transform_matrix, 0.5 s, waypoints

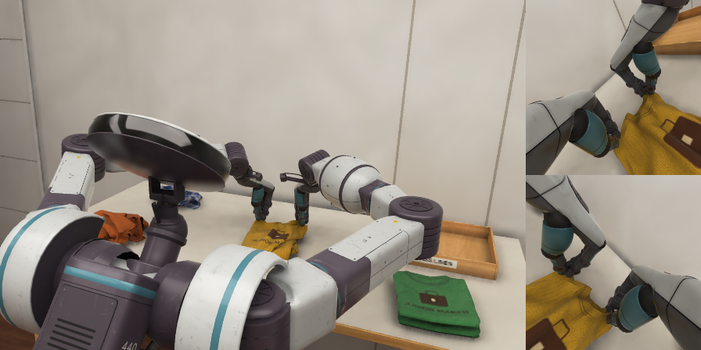R 950 -11 870, 1 0 -100, 91 42 0, 0, tips 21 48 154, 32 63 155, 6 62 153. L 918 126 869, 1 1 -100, -97 25 -1, 0, tips 20 -51 153, 29 -62 154, 5 -63 154. Base. Camera -482 -473 1487, 88 37 -30, 40 -92 3
right matrix: -0.421 0.907 0.006 0.950 0.907 0.421 -0.003 -0.011 -0.005 0.004 -1.000 0.870; gripper: 0.000; thumb: 0.021 0.048 0.154; index: 0.032 0.063 0.155; middle: 0.006 0.062 0.153
left matrix: -0.252 -0.968 0.007 0.918 -0.968 0.252 0.005 0.126 -0.007 -0.005 -1.000 0.869; gripper: 0.000; thumb: 0.020 -0.051 0.153; index: 0.029 -0.062 0.154; middle: 0.005 -0.063 0.154
base: 0.000 0.000 0.000

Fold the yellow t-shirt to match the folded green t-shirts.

right matrix: -0.421 0.907 0.007 0.950 0.907 0.421 -0.002 -0.011 -0.004 0.006 -1.000 0.870; thumb: 0.023 0.069 0.146; index: 0.029 0.047 0.149; middle: 0.006 0.058 0.152
left matrix: -0.252 -0.968 0.007 0.916 -0.968 0.252 0.005 0.127 -0.007 -0.005 -1.000 0.858; gripper: 0.035; thumb: 0.021 -0.030 0.153; index: 0.030 -0.086 0.154; middle: 0.006 -0.087 0.155
